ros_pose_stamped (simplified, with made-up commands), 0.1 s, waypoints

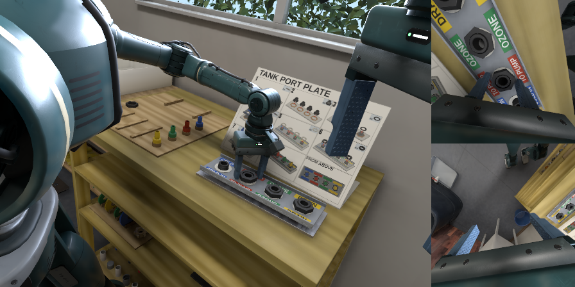R 383 -290 1226, 0 0 -100, 0 100 0, 110. L 483 181 908, 0 1 -100, -100 1 0, 55. Base. Camera 198 -449 1341, 24 85 -46, 97 -20 13
right_pose: {position: {x: 0.3831, y: -0.2905, z: 1.2256}, orientation: {x: 0.000, y: 1.000, z: 0.000, w: 0.000}}
right_gripper: {position: 0.1100}
left_pose: {position: {x: 0.4832, y: 0.1808, z: 0.9078}, orientation: {x: -0.703, y: 0.711, z: 0.000, w: 0.004}}
left_gripper: {position: 0.0554}
base: {forward: 0.0000, left: 0.0000, turn_left: 0.000}

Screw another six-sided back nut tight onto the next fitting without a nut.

right_pose: {position: {x: 0.3832, y: -0.2905, z: 1.2250}, orientation: {x: 0.000, y: 1.000, z: 0.000, w: 0.000}}
left_pose: {position: {x: 0.4835, y: 0.1812, z: 0.9074}, orientation: {x: -0.704, y: 0.710, z: 0.001, w: 0.004}}
base: {forward: 0.0002, left: -0.0002, turn_left: 0.000}
